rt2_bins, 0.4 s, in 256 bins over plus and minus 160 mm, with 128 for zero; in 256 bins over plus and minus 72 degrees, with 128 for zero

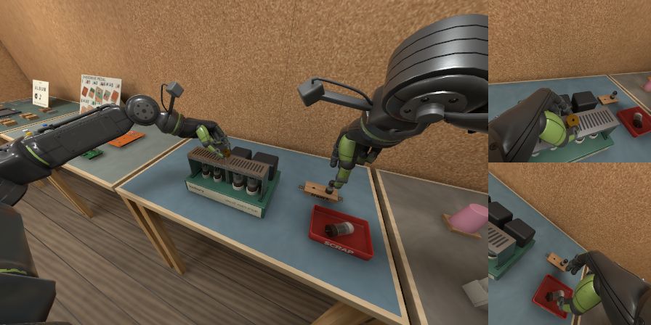R 409 -107 229, -1 -1 -100, 98 -18 -1, 53, tips 15 13 124, 24 80 125, 7 81 125, -10 41 66, -21 39 59. L 487 177 188, -13 -67 -73, -98 18 1, 11, tips 15 -28 124, 16 -65 125, 7 -44 63, -10 -42 56, -22 -42 51. Camera 106 22 449, 78 19 -60, 24 -97 0

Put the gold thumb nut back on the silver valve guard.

0 128 128 128 128 128 128 115 128 128 128 128 128 128 128 128 128 128 128 128 128 128 128 128 128 127 128 128 128 255 128 128 128 128 128 128 128 128 128 128 128 128 128 128 128
